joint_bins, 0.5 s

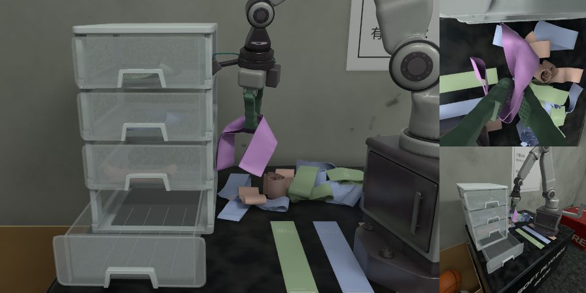R joints 37 18 131 -28 27 21, 240 -240 822, -4 -24 -97, -55 -80 22, 3. Camera 521 572 1027, -24 -93 -29, -97 25 0

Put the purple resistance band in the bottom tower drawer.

35 113 138 86 154 215 14
